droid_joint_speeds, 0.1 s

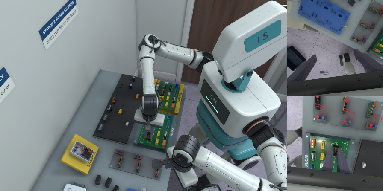R joints 115 19 -109 99 -68 77 18, 426 -50 48, 0 -1 -100, 82 -57 0, 11. L joints 127 48 -102 97 -64 102 -131, 436 251 190, 0 0 -100, 0 -100 0, 128. Torso joints 257. Base. Camera 659 508 1040, -23 -62 -75, -94 34 0

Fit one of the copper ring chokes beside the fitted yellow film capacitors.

[-0.02, -0.04, 0.00, -0.02, -0.01, -0.01, 0.02, 0.94, 0.00, 0.01, 0.00, 0.00, 0.00, 0.00, 0.00, 0.00, 0.000, 0.000, 0.000, 0.00]
